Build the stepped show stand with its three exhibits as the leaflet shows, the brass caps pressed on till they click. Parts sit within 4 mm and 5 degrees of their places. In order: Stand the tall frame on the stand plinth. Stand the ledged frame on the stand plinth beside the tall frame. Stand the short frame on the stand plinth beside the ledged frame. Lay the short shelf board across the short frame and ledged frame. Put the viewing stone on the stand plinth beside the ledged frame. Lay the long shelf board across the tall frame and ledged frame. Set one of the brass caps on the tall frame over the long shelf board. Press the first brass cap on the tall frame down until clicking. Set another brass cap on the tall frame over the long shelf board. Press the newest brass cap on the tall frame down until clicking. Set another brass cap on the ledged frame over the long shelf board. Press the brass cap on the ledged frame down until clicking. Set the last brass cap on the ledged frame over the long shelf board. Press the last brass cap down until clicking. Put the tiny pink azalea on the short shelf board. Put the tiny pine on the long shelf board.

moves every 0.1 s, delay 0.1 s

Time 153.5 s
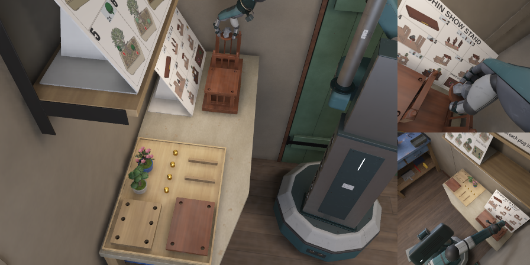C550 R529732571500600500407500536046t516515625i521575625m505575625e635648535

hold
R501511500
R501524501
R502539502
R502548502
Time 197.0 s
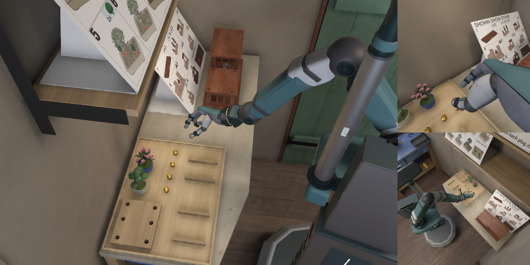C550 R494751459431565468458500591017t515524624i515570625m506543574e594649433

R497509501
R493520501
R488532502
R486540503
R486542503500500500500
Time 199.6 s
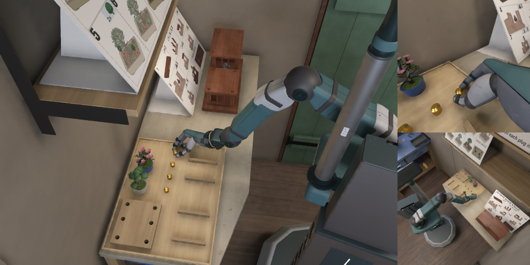C550 R481785460432565466456501590006t515532625i515562626m506543574e574677439

Rt500506498i501494498m500500499
R500500500t501511496i502490496m500500497
Rt501513496i502488496
Rm500500497
Rm500500497
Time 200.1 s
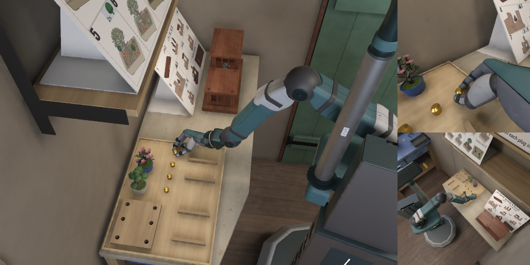C550 R481785460432565466456501590004t515533624i516561625m506544572e574677439

Rm500500497
Rm500500497
hold
R500498500m500500497
R501489501
R503478505500501500500m500500497
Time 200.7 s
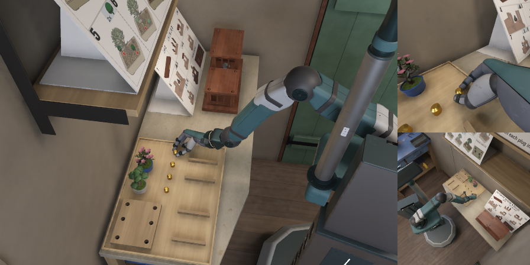C550 R481784460432565466456501590004t515533624i516560625m507544566e574676439

R508470517500503500500
R513468530500506500500
R517468539500507500500t502512496m500501498
R519468542500508500500
R520468543500508500500
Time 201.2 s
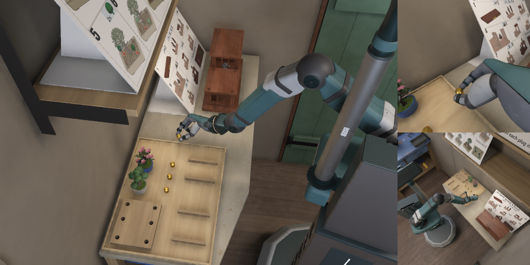C550 R485770472430565471463501593004t515533624i516560625m507544564e581666442

R520468544500508500500
R520469544500508500500
R520469544500508500500
R520469545500508500500
R520469546500508500500
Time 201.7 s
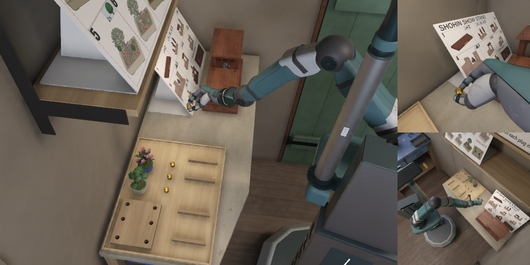C550 R495754494426565481476501597004t516533624i516561625m507545562e592656447

R521472546500508499500
R522475547500508499500
R522478549500508500500
R523481550500509500500
R523485551500509500500
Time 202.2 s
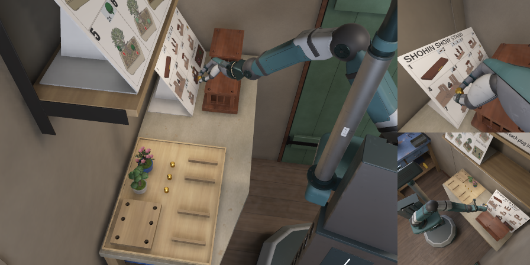C550 R505740519424565492491501600004t516533624i516561625m507545562e601651451

R524488552501508500500
R524492552501508500500
R524495553500508500500
R524498553500508500500
R525500553500508500500
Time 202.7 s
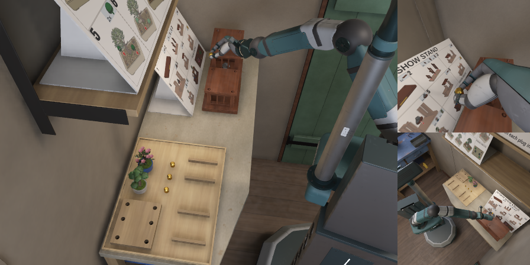C550 R516735545424565504506501600004t516533624i516561625m507545562e606654460

R526501553501508500500
R525500553501508500500
R524500551500507500500
R522500546500506500500
R518500536501505501500
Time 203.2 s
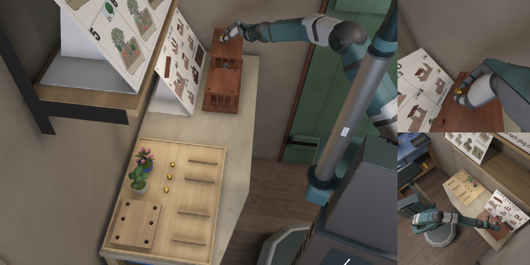C550 R527735573426566514519501598004t516533624i516561625m507545562e608663472

R513500526501504501500
R508500514
hold
hold
hold
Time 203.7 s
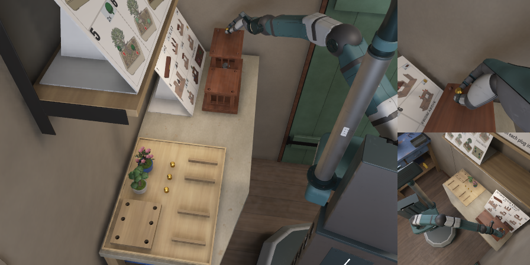C550 R532735585426565518524501597004t516533624i516561625m507545562e609669477

R494501506
R488503512499500500500
R485504514
R485503515499500500500
R486502514499500500500
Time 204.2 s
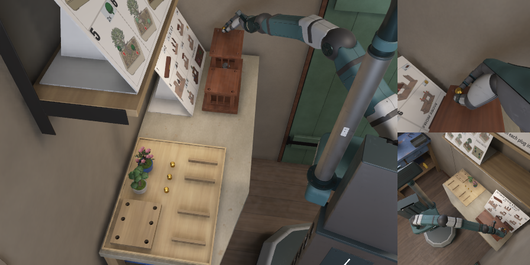C550 R528736588426565517524502597004t516533624i516561625m507545562e607676479

R488503512
R493503507500500500500
R498503503
R500502500
R500504500
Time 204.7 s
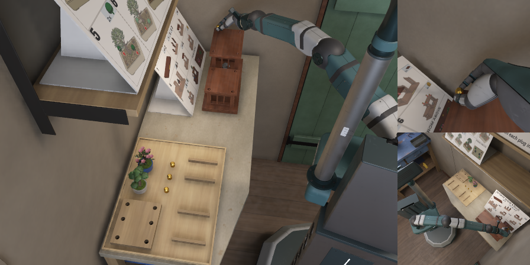C550 R523738593426566516524503597004t516533624i516561625m507545562e604687483

R500505500
R501504500
R501502500
hold
hold
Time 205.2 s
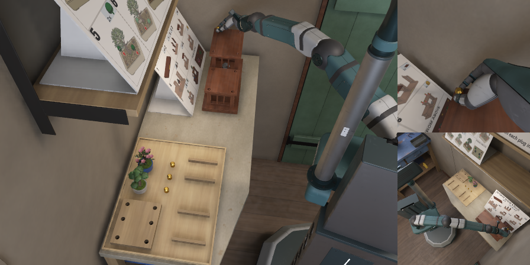C550 R523739593426565516524503597004t516533624i516561625m507545562e603687483

hold
Rt501506498i501494498
Rt499500500i500499500
Rt500498500i500502500
Rt500496500i500504500
hold
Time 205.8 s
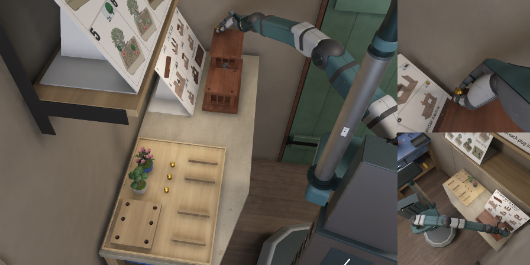C550 R523740593426565516524503597007t515531624i516562625m507545562e603687483

hold
Ri500502500m500499505
Rt500498500m500499506
R500497500m500500506
R500492500i499501500m500501504
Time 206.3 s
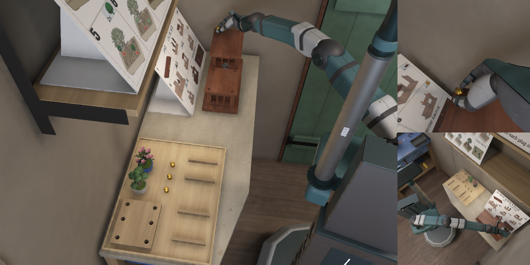C550 R523740593426565516524503597012t515528624i516566625m507544567e603687483

R501487499t500499501m499501504
R501486499m499500502
R501489500m500500502
Rm500500502
hold
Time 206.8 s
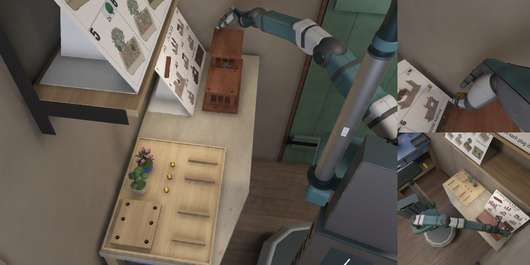C550 R523734593426565516524503597014t515527625i515567625m506544571e604685483

Rm500500502
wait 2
Rt500506500i500496500
hold
Rt500506500i500495500
Rt500505500i501495500
R500499500t500505500i501495500
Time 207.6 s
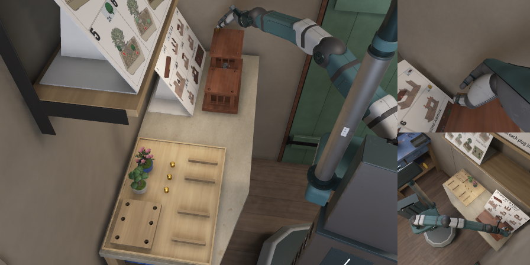C550 R523734593426566516524503597005t515533625i515563625m506544574e604685483

Rt500505500i501495500m500499501
Rt500505499i500495500
Rt500505500i500495500
Rt500505500i500495500
Ri501495500
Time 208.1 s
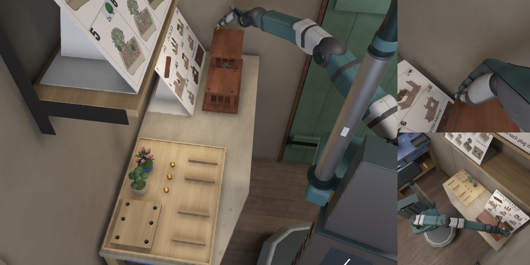C550 R523734593426566516524503597000t515540625i516555626m506543575e604685483

Rt500504499i501496499m500500499
Rt500509497i501491497m500500497
Ri501492497
R500501500t500505498i501495498m500500497
Rm500500497
Ri501496499m500500497
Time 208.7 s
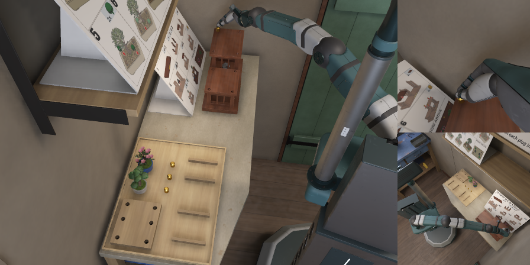C550 R523734593426565516524503597000t515542624i516553626m506543572e604685483

R501500499
R501501499t501504499
R500502500
R500504500
R500504500t500504498
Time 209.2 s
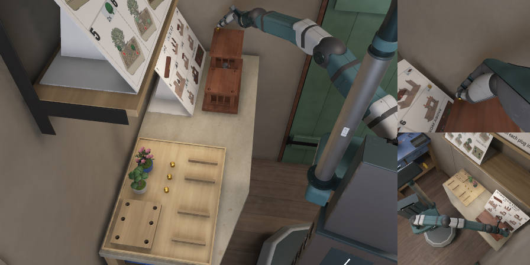C550 R523735593426565516524503597000t515542624i517553626m506543569e604685483

R500504500
R500505500i500497499
R500507500t500506498i501494498
R500509500t500507498
R500511500t500508498i501492497m500501499
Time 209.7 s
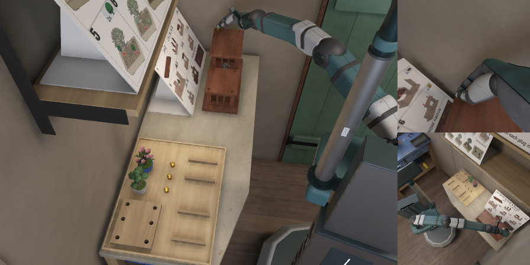C550 R523736593426565516524503597000t516542624i517553626m506543569e604686483

R500512500t500510497i501491497
Rt499511496i501490496m500501498
R500512501t499512496i501489496m500500498
Rt500513496i502487495m500500497
Rt500514495
R500509500
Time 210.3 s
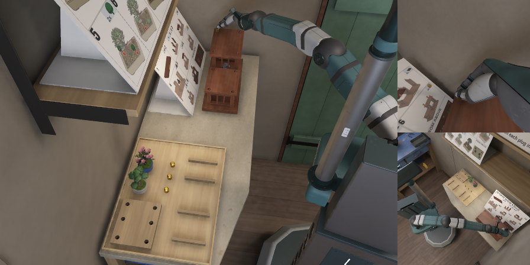C550 R523736593425565517524502597000t517542625i517553626m506544566e604686483

R499496497t498506497i500493497m500500501
R497483492499499499500t497492499i498506499m500500506
R492483476500497499500t498482500i498516500m500501507
R489493458500495500500t499482500i497517500m500500506
R485503448500494500500m500499505
